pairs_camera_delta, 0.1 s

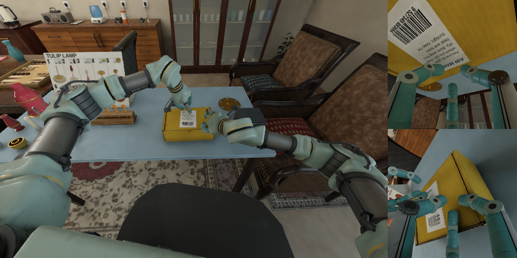R 61 -38 647, -33 -19 93, 24 93 28, 22, tips 0 -19 146, 16 9 147, -16 10 147. L -35 -106 694, 23 38 90, -97 8 22, 31, tips 0 23 147, 20 -11 147, -20 -11 147. Base. Head 9 47. Camera 543, -1 -68 -73

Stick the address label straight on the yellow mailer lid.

R: position x=+1 y=+16 z=+17 rotation rx=-1.6 ry=-0.1 rz=+0.6 grip=+29 thumb thumb_x=+0 thumb_y=+0 thumb_z=+0 index index_x=+4 index_y=+31 index_z=+1 middle middle_x=-7 middle_y=+18 middle_z=+3 | L: position x=+0 y=+9 z=+12 rotation rx=+0.1 ry=-0.1 rz=+0.0 grip=+1 thumb thumb_x=+0 thumb_y=+0 thumb_z=+0 index index_x=+0 index_y=+0 index_z=+0 middle middle_x=+0 middle_y=+0 middle_z=+0 | base forward=+0 left=+0 turn_left=+0.0 | head pan=-0.1 tilt=+0.0
